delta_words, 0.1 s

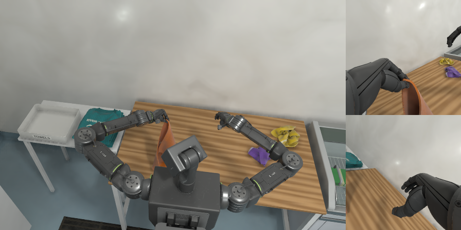R 287 1162 1066, -21 95 23, -14 -26 95, 49, tips 13 8 105, 18 70 105, 3 70 105, -11 70 102, -23 72 92. L 4 1164 1079, 54 84 7, -28 26 -93, 0, tips 12 -34 105, 19 -42 106, 4 -43 106, -11 -38 102, -24 -40 92. Base. Camera 1651, 2 72 69, 100 -3 0

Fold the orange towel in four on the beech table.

R right 0 tipaway 0 close 1t500500500i500500500m500500500r500500500l500499500 L right 0 tipaway 0t505467481i496520490m500510494r500499500l500499500 B500500500
